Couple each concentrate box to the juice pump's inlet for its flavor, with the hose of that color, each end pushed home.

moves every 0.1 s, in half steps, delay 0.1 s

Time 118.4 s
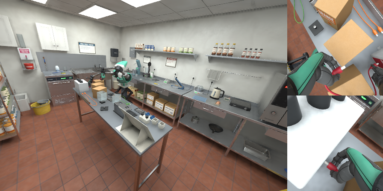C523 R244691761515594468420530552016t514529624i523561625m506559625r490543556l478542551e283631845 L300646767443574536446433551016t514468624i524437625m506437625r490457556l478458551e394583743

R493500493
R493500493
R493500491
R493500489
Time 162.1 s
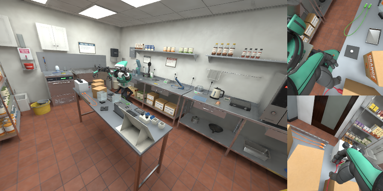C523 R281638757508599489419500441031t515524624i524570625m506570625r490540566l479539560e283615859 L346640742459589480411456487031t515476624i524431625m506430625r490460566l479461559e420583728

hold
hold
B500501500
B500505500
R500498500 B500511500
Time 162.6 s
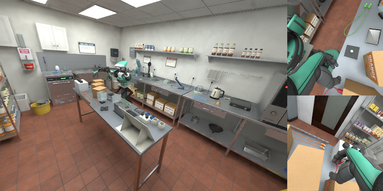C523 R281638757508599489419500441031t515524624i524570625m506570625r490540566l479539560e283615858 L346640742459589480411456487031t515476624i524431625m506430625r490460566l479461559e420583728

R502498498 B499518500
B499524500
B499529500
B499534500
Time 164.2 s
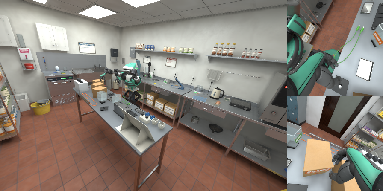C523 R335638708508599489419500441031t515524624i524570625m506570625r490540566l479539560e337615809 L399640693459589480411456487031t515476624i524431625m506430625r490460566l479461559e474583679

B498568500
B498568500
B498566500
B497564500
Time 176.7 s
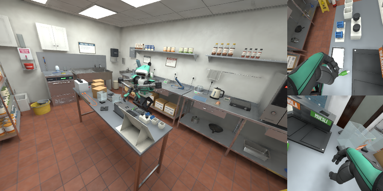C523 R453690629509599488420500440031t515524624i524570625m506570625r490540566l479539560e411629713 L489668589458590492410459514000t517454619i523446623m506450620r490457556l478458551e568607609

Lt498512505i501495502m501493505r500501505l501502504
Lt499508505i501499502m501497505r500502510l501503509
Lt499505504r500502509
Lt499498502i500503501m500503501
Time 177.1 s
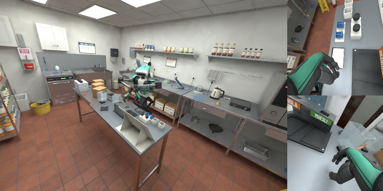C523 R453690629509599488420500440031t515524624i524570625m506570625r490540566l479539560e411630713 L489668589458590492410459514002t515462624i524444625m506446625r490459563l479461557e568607609

Lt500496500i500505500m500503500
Lt500497499i500502499m500502499
Lt501486494i499507497m499508496r500500498l500500498
Lt503476489i497511495m499512493r500500497
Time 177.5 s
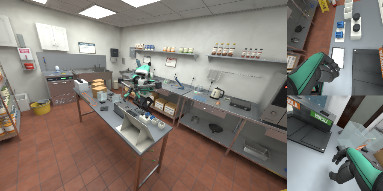C523 R453690629509599488420500440031t515524624i524570625m506570625r490540566l479539560e411630713 L489668589458590492410459514000t515459624i524448625m506449625r490460566l479461560e568607609

Lt503475488i497512495m499513493r500500497l501500497
Lt502485494i498507497m499507496r500500497l501499497
Lt500494498i500503499m499503499r500500497
Lt501498499i500499500m500501500l500500498
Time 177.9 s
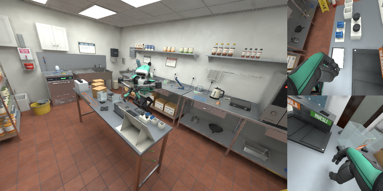C523 R453690629509599488420500440031t515524624i524570625m506570625r490540566l479539560e411630713 L489668589458590492410459514000t516455623i524449625m506451624r490460562l479460556e568607609

Lt513495498i504480504m500492503r500501501
Lt534484491i511447499m502458509r500501523l502502509
Lt546472479i510423481m501420496r496473555l497493536
Lt539466467i506430465m499408472r489419550l483456549
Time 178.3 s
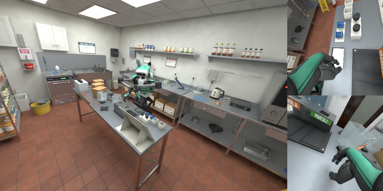C523 R453690629509599488420500440031t515524624i524570625m506570625r490540566l479539560e411630713 L489668589458590492410459514014t540447619i532411628m507424633r491463575l480462561e568607609

Lt519470470m498436465r487393507l469418519
Lt510486482m498474478
Lt500492494i500493492m500492490l488459477
Lt498497499m500497495r499491490l499489490
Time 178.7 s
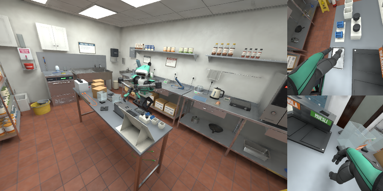C523 R453690629509599488420500440031t515524624i524570625m506570625r490540566l479539560e411630713 L489668589458590492410459514048t571415587i534358598m505347603r477357599l451384591e568607609

Lm500496495r501502502l501500500
R501488506 L509494509500502500500t498499500i499503503m500501501r501505505l502503504
R505470513 L522486520r501504505
R503444524 L541478528498510500500i499503504r500504505l501502502
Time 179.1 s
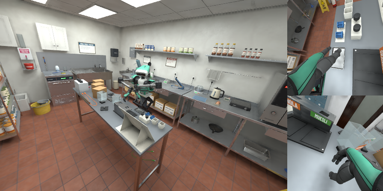C523 R453689630509599488420500440031t515524624i524570625m506570625r490540566l479539560e411629713 L490668590458591493410459515045t568412586i534357597m506348604r478357599l452381589e568607609

R498424538 L557476534496522498500i499504504m500500499l500501501
R483412550 L560484526496532496500m500499499
R470410557 L552494518497536494500i500503503
R454412559502502500500 L546500507495538493500m500499499
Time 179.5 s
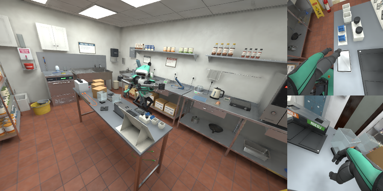C523 R452673638509599487420500440031t515524624i524570625m506570625r490540566l479539560e407623719 L501664596459591497413461531041t568412586i533362602m506351607r478360603l452383590e580611612

R445418561 L540502502495538493500
R439422562 L540504502494538495500
R435426562 L540504502494538495500
R431428561 L542504502494538495500
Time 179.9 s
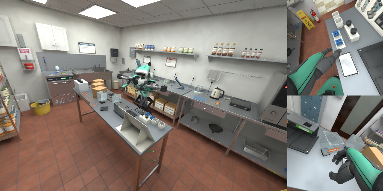C523 R440657650509599487419500441031t515524624i524570625m506570625r490540566l479539560e402616736 L510665597462592504424466555041t568412586i533362603m506350606r478361604l452383590e590620616

R429432561 L540504502495538493500r500498498
R427434561 L540504502495538493500i500499499m500496495r500498497l500499499
R425436561e505494587 L538502500494538495500i500501501m500497496r500500499l500500499
R423438560e508496581 L540502500494538495500t498498499i499503503m500500499r501503502l501501501e538548540
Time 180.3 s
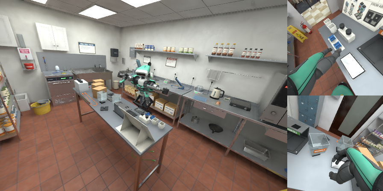C523 R425643663509599488419500441031t515524624i524570625m506570625r490540566l479539560e400615755 L518666597468594510441471575042t568412586i533362602m506349605r478359602l452382589e600631622

R422440558502502502500e510500573 L542504502495538493500t496497499i499505504m500503502r501507507l501504503
R420442558 L542506504495540493500t495497499i499505504r501508507l501505505
R420444558 L538504502494540495500t502502501i500497497m500497496r500498499l499499499
R419444560 L538504502494538495500e532534556
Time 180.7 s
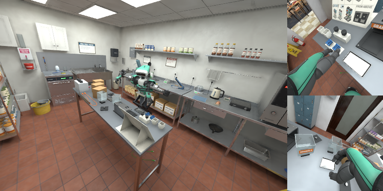C523 R409631675508599488419500441031t515524624i524570625m506570625r490540566l479539560e402615770 L527667598475596514463477590034t564409585i532367607m506354611r479367608l453386593e607641631

R418446558 L540504502496538496500
R420450556 L538502502497538494500l500499499
R424454552 L536502500496536496500
R439464542 L528502499496528496500
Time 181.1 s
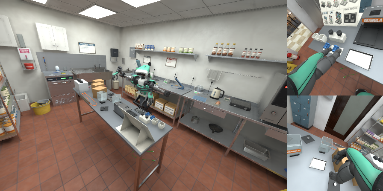C523 R392620686508599488419500441031t515524624i524570625m506570625r490540566l479539560e405616780 L535667598483597517488480597040t569412587i533362602m506353609r478361604l452383590e613648642

R457474528 L520502498498520498500
R476486514 L510500499498512498500
hold
L502500500
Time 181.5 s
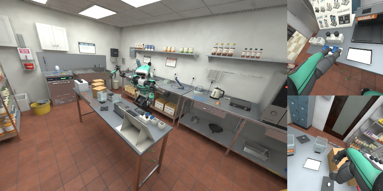C523 R384615691508599488419500441031t515524624i524570625m506570625r490540566l479539560e405617782 L539668598486597518500482598040t569413587i533362602m506353609r478361604l452383590e615652649

R500500500
Li501497497m500496495r499497496l499497497
L510508499500496500500i502492491m500491489r499492490l498493492e499512510
L524520497502490500500m500490489r499492490
L549536489504484500500
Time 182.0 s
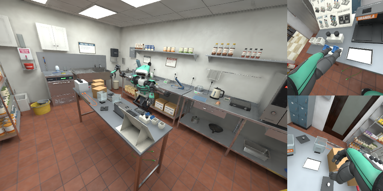C523 R384615691508599488419500441031t515524624i524570625m506570625r490540566l479539560e405617782 L540668598486598517499482598043t569413587i534358599m506351607r478357600l451380586e615652650

L570552481506476501500i500499498e510524561
L585562477508472501500e511516568
L589566473508470499500e517494564
L589570473508468499500e514490556
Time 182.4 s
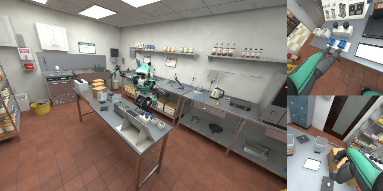C523 R384616691508599488419500441031t515524624i524570625m506570625r490540566l479539560e405617782 L552678595483597519484478596048t569413587i534356596m506343598r477352593l451376582e618657661

L587576479508464501500e509488547
L576580486510462503500e514470538
L567580491510462503500e518446522
L555580496508462503500e517438510
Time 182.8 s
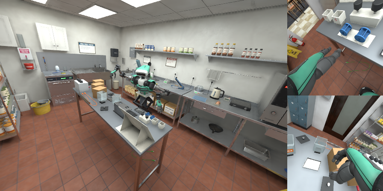C523 R384615691508599488419500441031t515524624i524570625m506570625r490540566l479539560e405617782 L570694590477595521462471588048t569413587i534357597m506343598r477352593l451376582e620653671

L546580499508462503500e512444497
L536580506508462505500e507454489
L529580509510462505500e505470486
L521578512507462507500e502478482
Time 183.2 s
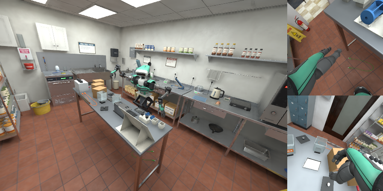C523 R384616691508599489419500441031t515524624i524570625m506570625r490540566l479539560e405617782 L579710590468593520441464572048t569413587i534357597m506343598r477352593l451376582e623642671

L516578516507462507500e499486476
L512580519507462507500
L508578519507462507500
L506578521507462507500e495522485
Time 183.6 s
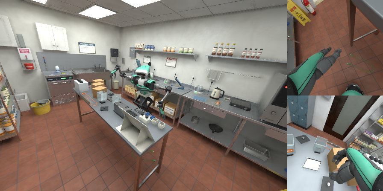C523 R384616691508599489419500441031t515524624i524570625m506570625r490540566l479539560e405617782 L582727593458590516426457552048t569413587i534357597m506343598r477352593l451376582e623639667

L504578523507462507500e493530485
Re500498500 L503578524507462507500e493534489
L504576523509462507500e491534489
L502558516508472505500e493528493
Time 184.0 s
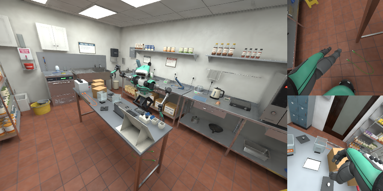C523 R384616691508599489419500441031t515524624i524570625m506570625r490540566l479539560e405617782 L583743597450586508418450527048t569413587i534357597m506343598r477352593l451376582e622645664

L503536512504484502500e495516493
L501518506502490500500
L502514504502492500500
L502516504502492502500
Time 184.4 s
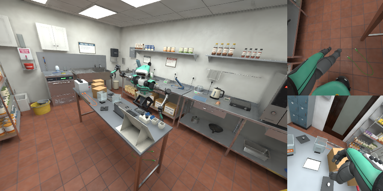C523 R384615691508599488419500441031t515524624i524570625m506570625r490540566l479539560e406616782 L583752599447585504416447513048t569413587i534357597m506343598r477352593l451376582e621648663

L506512503500492502500e499498492
L521502494496492498500e499444448
Re500502500 L517504494498494498500e483400392
L489522509504494502500e458408365
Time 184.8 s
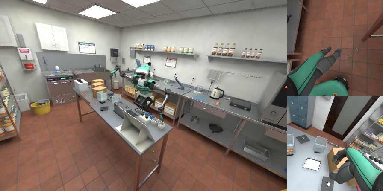C523 R384616691508599489419500441031t515524624i524570625m506570625r490540566l479539560e405617782 L585754599447585500416447508048t569413587i534357597m506343598r477352593l451376582e620645659

L478536520507490507500e458456403
L488530515506488505500e471490447
L501516508
hold
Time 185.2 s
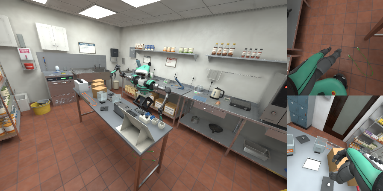C523 R384616691508599489419500441031t515524624i524570625m506570625r490540566l479539560e405617782 L583760601444583499417444501048t569413587i534357597m506343598r477352593l451376582e614633639

hold
hold
L494510499500494502500
L486522503500486504500e481506470
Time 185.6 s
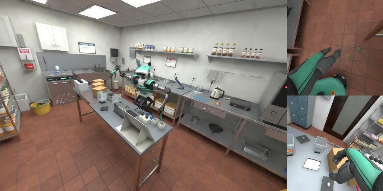C523 R384615691508599488419500441031t515524624i524570625m506570625r490540566l479539560e405617782 L583760602444583499417444500048t569413587i534357597m506343598r477352593l451376582e613633638

L475536505497478506500e461510448
L469550507497470508500e445516432
L463560506497466510500e431528428
L461562508497464510500e432540441
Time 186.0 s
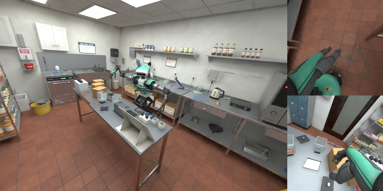C523 R384615691508599488419500441031t515524624i524570625m506570625r490540566l479539560e406616782 L579767602442581489420441489048t569413587i534357597m506343598r477352593l451376582e606635628

L459562510499462510500e440550458
L459564512499460510500e456562479
L457564512499460510500e474568499
L461564512499460510500
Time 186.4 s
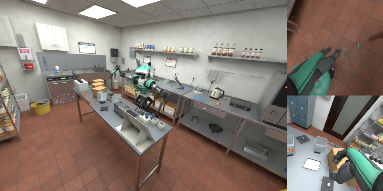C523 R384615691508599488419500441031t515524624i524570625m506570625r490540566l479539560e405616782 L570780602440576473430435471048t569413587i534357597m506343598r477352593l451376582e594646619

L461564512497462510500
L459564510497462510500e493574531
L459564510497460510500e494576542
L461562508497460510500e493576548
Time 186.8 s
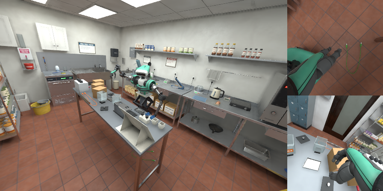C523 R384616691508599488419500441031t515524624i524570625m506570625r490540566l479539560e405617782 L561793604444571457445429455048t569413587i534357597m506343598r477352593l451376582e591661623

L461558508497464510500e489572551
L465554506499468508500e487568551
L471540505499474506500
L481526504500482504500
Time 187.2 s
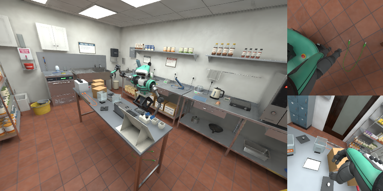C523 R384615691508599488419500441031t515524624i524570625m506570625r490540566l479539560e406616782 L554806605452566442463425444048t569413587i534357597m506343598r477352593l451376582e588676633

L492512501
hold
hold
L498498500
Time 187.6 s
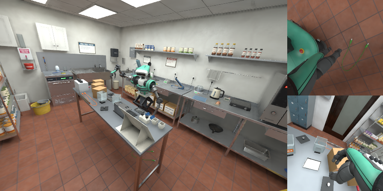C523 R384615691508599488419500441031t515524624i524570625m506570625r490540566l479539560e405616782 L551809605456565439469425442048t569413587i534357597m506343598r477352593l451376582e587680636

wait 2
Lt500499499i500498498
Lt498495496i498498498m500500501
Lt496492494i495499499m499502502r502501502l502500500
Lt491488491i494501501m499503504r504502503l505500502
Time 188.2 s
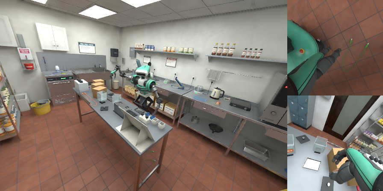C523 R384615691508599489419500441031t515524624i524570625m506570625r490540566l479539560e405616782 L551809605456566439469425442046t568410584i533355595m506343598r477352593l451376582e587680636

Lt491490493i495502502m499500500r505503504l507500502
Lt492492494i497501501m499498498l507501502
Lt494495497l505501502
hold
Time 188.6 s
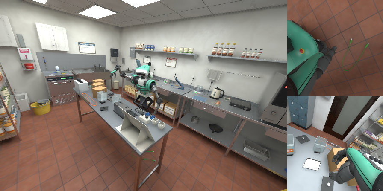C523 R384615691508599489419500441031t515524624i524570625m506570625r490540566l479539560e405616782 L551809605456565439469425442032t558398575i527357597m504345601r482355597l459377585e587680636

hold
L493510505496498502500m500501500
L485522510494498503500t501500500e497534546
L474538521489496507500t500500499m500501501e488556577
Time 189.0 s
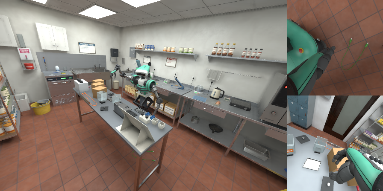C523 R384615691508599489419500441031t515524624i524570625m506570625r490540566l479539560e405616782 L550811606456564437470424443030t556396575i527357597m504346601r482355597l460377585e587681637

L467548523485494507500t501500500e471570604
L467554529483492506500t499500500e447576619
L475552530483492506500e428566607
L483542526487494505500e428544569
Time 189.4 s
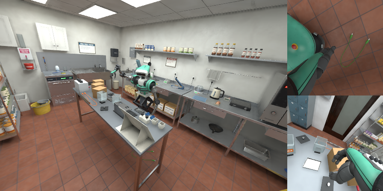C523 R384615691508599489419500441031t515524624i524570625m506570625r490540566l479539560e405616782 L543820610455555430476417450031t557397574i527357597m504346602r482355597l460377585e580694656

L486528521492496501500t498499500
L491512509
hold
L500500498
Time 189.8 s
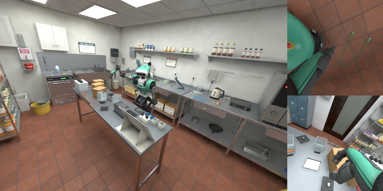C523 R384615691508599488419500441031t515524624i524570625m506570625r490540566l479539560e405616782 L541825613456551426478414454029t555396574i527357597m504346602r482355597l460377585e569701666

hold
hold
hold
B498502498
B495505493
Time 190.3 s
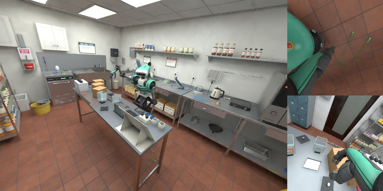C523 R384616691508599489419500441031t515524624i524570625m506570625r490540566l479539560e405616782 L541825613456551426478414454030t555396574i527357597m504346602r482355597l460377585e569701665

B492509488
B489512483
B485516478
B481520473
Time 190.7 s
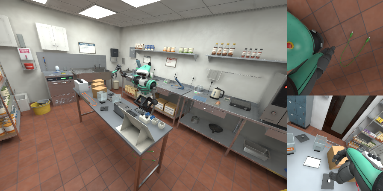C523 R388616696508599488417500445031t515524624i524570625m506570625r490540566l479539560e412616785 L542825612454551428477414455030t555396574i527357597m504346602r482355597l460377585e572701664

B479523469
B476526465
B474529461
B471533457
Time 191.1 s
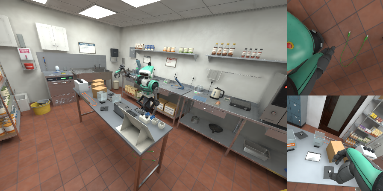C523 R400616708507599488412500452031t515524624i524570625m506570625r490540566l479539560e430616794 L545825610447551432472414457030t555396574i527357597m504346602r482355597l460377585e579701659

B469535453
B466537450
B465539447
B463542445
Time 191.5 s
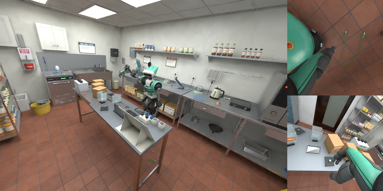C523 R418616723505599487406500465031t515524624i524570625m506570625r490540566l479539560e459616804 L549825606438551440467414461030t555396574i527357597m504346602r482355597l460377585e589701651

B462544443
B461545442
B461545440
B460546439
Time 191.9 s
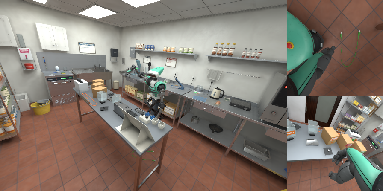C523 R444615737502599486402500481031t515524624i524570625m506570625r490540566l479539560e496616810 L553825600429551451461414467030t555396574i527357597m504346602r482355597l460377585e599701638

B460546439
B460546439
B460546439
B460546440
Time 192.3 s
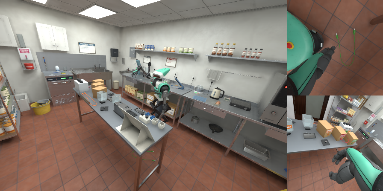C523 R472615748500599486400500498031t515524624i524570625m506570625r490540566l479539560e536616811 L556825594422551464456414474030t555396574i527357597m504346602r482355597l460377585e608701623

B462544442
B463542444
B464541446
B465539448
